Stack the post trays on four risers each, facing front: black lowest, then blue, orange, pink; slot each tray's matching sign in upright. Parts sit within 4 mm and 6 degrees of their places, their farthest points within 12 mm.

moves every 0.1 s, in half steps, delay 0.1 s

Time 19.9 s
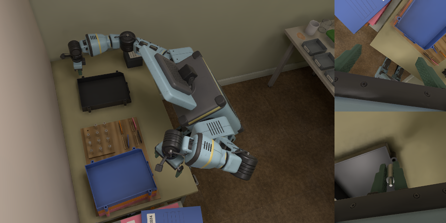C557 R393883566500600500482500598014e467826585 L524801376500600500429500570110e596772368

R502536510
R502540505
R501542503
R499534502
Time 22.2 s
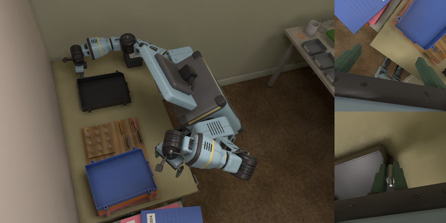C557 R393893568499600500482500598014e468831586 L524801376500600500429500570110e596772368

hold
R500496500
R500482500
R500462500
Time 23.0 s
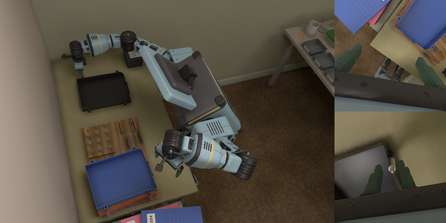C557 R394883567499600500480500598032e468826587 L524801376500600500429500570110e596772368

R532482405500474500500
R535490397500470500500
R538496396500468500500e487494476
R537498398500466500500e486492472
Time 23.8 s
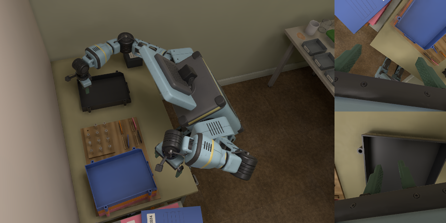C557 R408878526500600501441499581032e464823578 L524801376500600500429500570110e596772368

R536504396500466500500e483502444
R536502396500466500500e484502438
R536502396500468500500e487496433
R537508398500470500500
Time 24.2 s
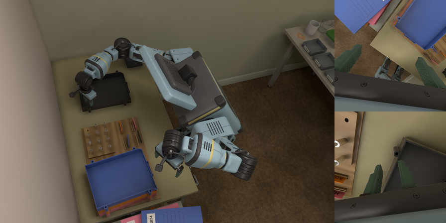C557 R416877503500600500422500562032e460823565 L524801376500600500429500570110e596772368

R535512397500472500500
R535516404500474500500
R526518428500482500500
R515520456
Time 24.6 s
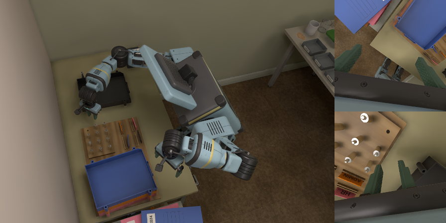C557 R424880481500600500410500544032e458824549 L524801376500600500429500570110e596772368

R506514481498498499500
hold
hold
hold
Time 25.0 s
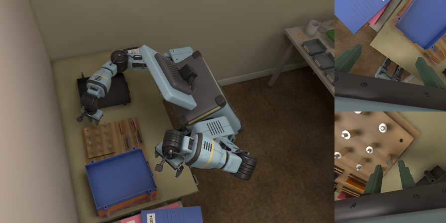C557 R426883475500600500409500540032e458826544 L524801376500600500429500570110e596772368

R503520499
R503540499e500510500
R503558499e500520500
R500562500499500502500
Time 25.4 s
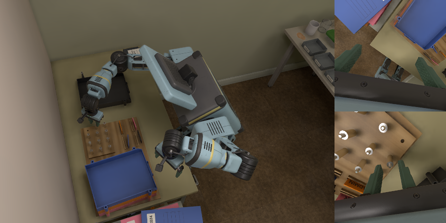C557 R426887475500600500409500540032e458827544 L524801376500600500429500570110e596772368

R500556500
R500540500
R500522500
hold
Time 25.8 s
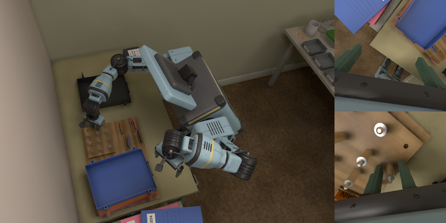C557 R426898475500600500409500541032e458833544 L524801376500600500429500570110e596772368

hold
R500500500502500501468
hold
R500500500500500500500
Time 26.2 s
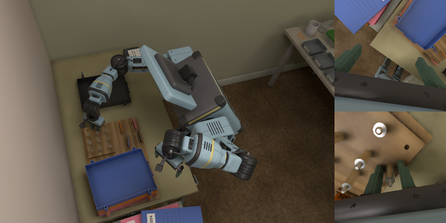C557 R426899475499600500409499541024e458834544 L524801376500600500429500570110e596772368

hold
hold
hold
R500482500
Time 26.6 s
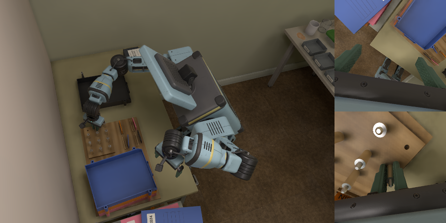C557 R426899475499600500409500541014e458834544 L524801376500600500429500570110e596772368

R501462503
R502434510500504500500
R506418525500510500500e500452529
R510418551500512500500
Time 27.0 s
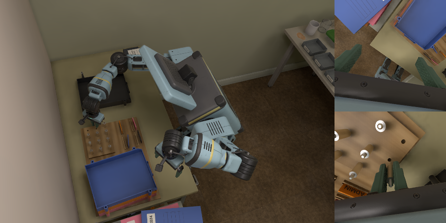C557 R427889476499600500409499542014e458830545 L524801376500600500429500570110e596772368

R516432577501514498500
R517454598501516498500
R519470605501516498500
R520484608501516498500
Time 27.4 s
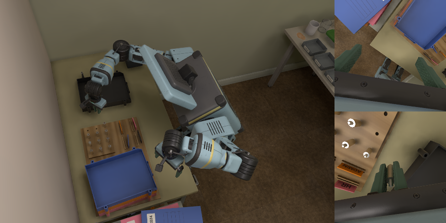C557 R430876494499600500415499552014e459822561 L524801376500600500429500570110e596772368

R521492608500518500500e535494603
R521498608500518500500
R521502610501518498500
R519504609501518498500
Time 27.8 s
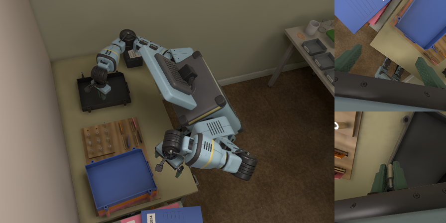C557 R435874517499600500422499563014e467822583 L524801376500600500429500570110e596772368

R519506609500518500500
R521506608500518500500
R523506609501518498500
R521504610501518498500
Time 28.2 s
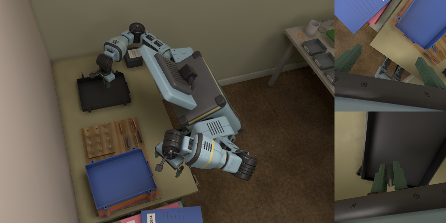C557 R439875541499600500432500573014e479824603 L524801376500600500429500570110e596772368

R519504609500516500500
R520508608500516500500
R521510608500516500500
R520514608500514500500
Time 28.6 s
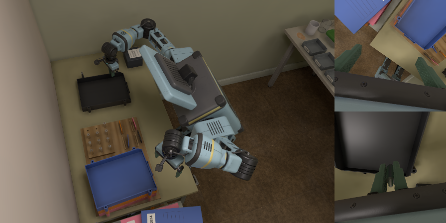C557 R444877564499600500441500581014e496827617 L524801376500600500429500570110e596772368

R518518600500512500500
R513522574501508498500
R508522545501504498500
R503514519
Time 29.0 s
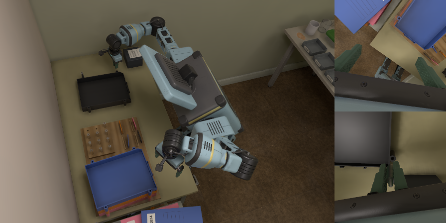C557 R447881583500600500448500585014e511829625 L524801377500600500429500570110e596772368

hold
R500500500
hold
R500502500
R500512496
R499524493
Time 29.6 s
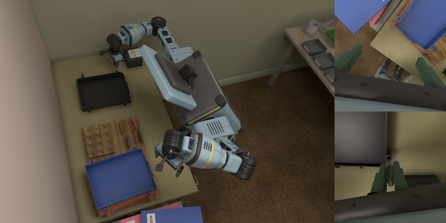C557 R447882585500600500448500585014e512829625 L524801376500600500429500570110e596772368

R498532495
R499536497
R500538500
R500536500
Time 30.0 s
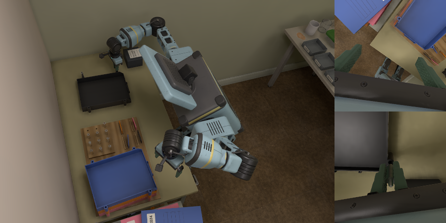C557 R447888584500600500448500585014e511829625 L524801376500600500429500570110e596772368

R500526500
R500514500
R500506500
R500502500
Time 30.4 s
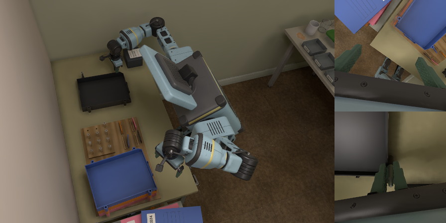C557 R447893583500600500448500585014e511830625 L524801376500600500429500570110e596772368

hold
hold
hold
R502502501500500500518
hold
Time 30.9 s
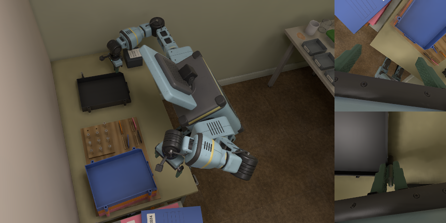C557 R447893583500600500448500585014e511830625 L524801376500600500429500570110e596772368

hold
hold
R500490500
R500474500
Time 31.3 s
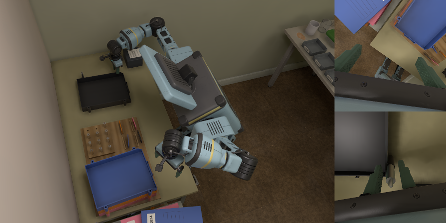C557 R447893584500600500448500585032e511830625 L524801376500600500429500570110e596772368

R499456497
R501442494
R498444475500496500500
R497458444500490500500
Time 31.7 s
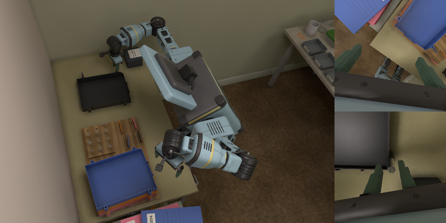C557 R447883583500600500448500585032e511829625 L524801377500600500429500570110e596772368

R493472418500486500500
R492484402500484500500
R490492395500482500500
R491496393500482500500
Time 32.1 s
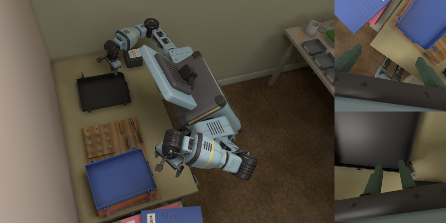C557 R446878564500600500439500579032e501828620 L524801376500600500429500570110e596772368

R491496393500482500500e425490447
R492500396500480500500e426490436
R490500395500480500500
R491502393500480500500
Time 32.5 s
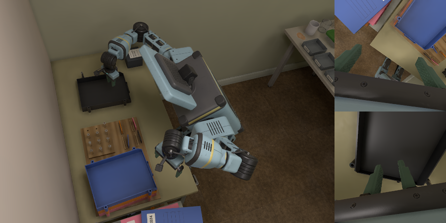C557 R444877541500600500428500569032e485827608 L524801376500600500429500570110e596772368

R491502393500478500500
R490500395500478500500
R492500396499480502500e448494415
R493502394499482502500e454492411
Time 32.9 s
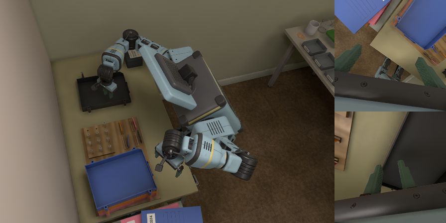C557 R441877518500600501418500557032e471828591 L524801376500600500429500570110e596772368

R492502396500482500500e460498409
R490506395500482500500e465498403
R490510395500482500500
R491510397497484501500
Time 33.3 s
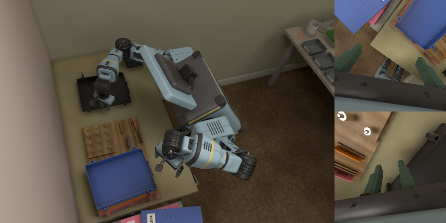C557 R440878495500600501411499545032e462827571 L524801376500600500429500570110e596772368

R494518416497488501500
R495520443499492502500
R498518471
hold
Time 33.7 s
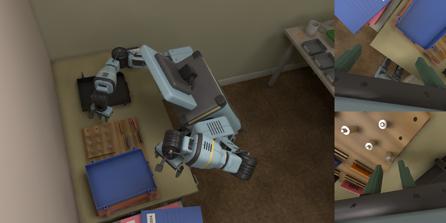C557 R438882479500600500408499538032e458829554 L524801376500600500429500570110e596772368

hold
hold
hold
R501518498
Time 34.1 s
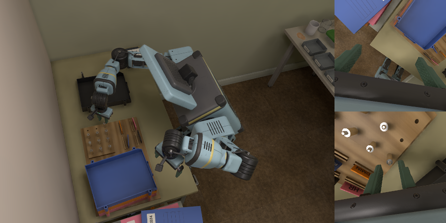C557 R438883479499600500408499538032e458829553 L524801377500600500429500570110e596772368

R501540498
R501558498
R500562500e501524498
R500554500
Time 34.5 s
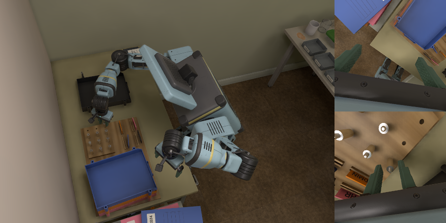C557 R439892478499600500408499538032e458833552 L524801376500600500429500570110e596772368

R500538500
R500520500
hold
hold
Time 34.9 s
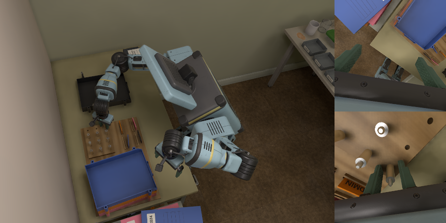C557 R439899479499600500408499538032e459837552 L524801376500600500429500570110e596772368

R500500500499500497468
hold
R500500500500500500500
hold
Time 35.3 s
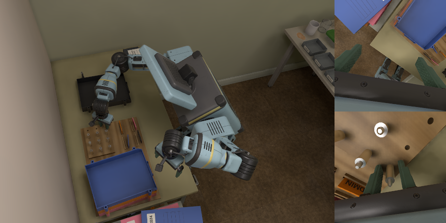C557 R438899479500600500408500538032e459837552 L524801376500600500429500570110e596772368

hold
hold
hold
hold
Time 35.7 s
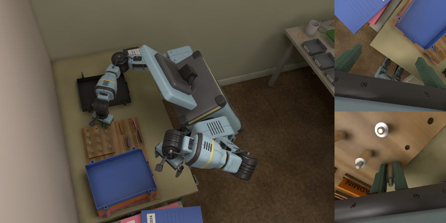C557 R439899479500600500408500538014e459837552 L524801376500600500429500570110e596772368

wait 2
R500484500
R501466503
R509454515
R520450533500498500500
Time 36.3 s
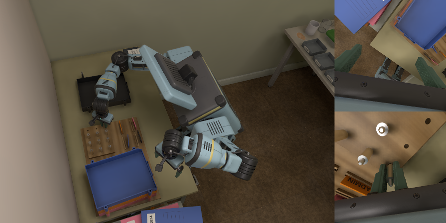C557 R439895479500600500407500538014e458835552 L524801376500600500429500570110e596772368

R533450559
R545458580e514474585
R550466588
R554472590501498498500
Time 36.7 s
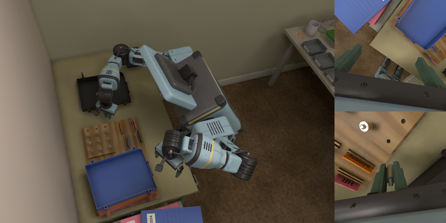C557 R445885490499600499407499537014e460830566 L524801376500600500429500570110e596772368

R553476592
R553480592
R553486592501498498500
R551492587
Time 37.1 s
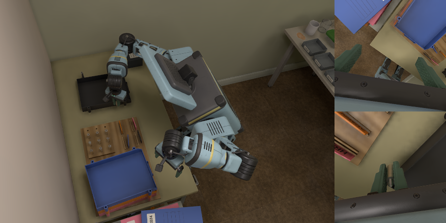C557 R457879510499600499407500536014e467828586 L524801376500600500429500570110e596772368

R537504563
R520514538
R508514517e512500517
Re504496506
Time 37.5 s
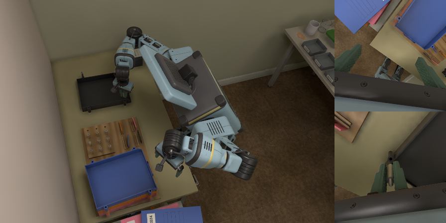C557 R465880523500600499406500535014e476829599 L524801377500600500429500570110e596772368

hold
hold
R500514500
R500530500
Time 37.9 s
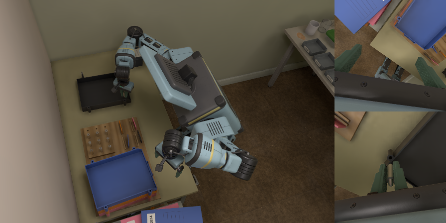C557 R465880524500600500407500536014e477829600 L524801376500600500429500570110e596773368

R500538500
R500542500
R500542500
R500540500
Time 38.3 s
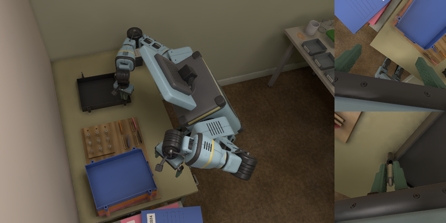C557 R465888524500600500407500536014e477832600 L524801376500600500429500570110e596773368

R498528499
R500516500
R500508500
R500504500
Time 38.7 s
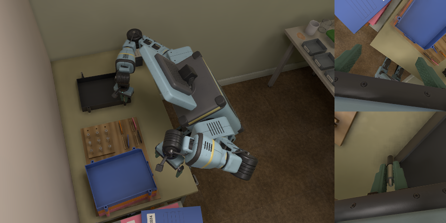C557 R465893524500600500407500536014e477834600 L524801376500600500429500570110e596772368

hold
R502502501
hold
hold
R500502500502500501518
